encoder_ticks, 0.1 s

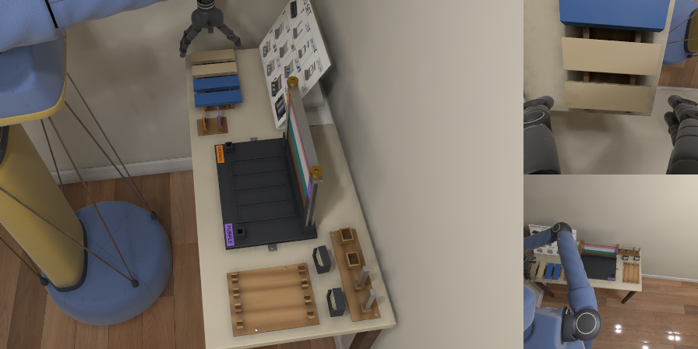R joints 88 -15 -119 84 -61 1 14, 589 320 913, 0 0 -100, -100 8 0, 152, tips 0 -104 169, 15 103 171, -15 103 171. Torso joints 906. Base. Camera 455 -1075 2066, 13 57 -81, 97 -22 0
3054,1874,690,3001,1353,2064,2213,152,0,-104,169,15,103,171,-15,103,171,906,0,0,2048

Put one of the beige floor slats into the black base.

3053,1875,689,2999,1353,2064,2211,152,0,-104,169,15,103,171,-15,103,170,906,0,0,2048
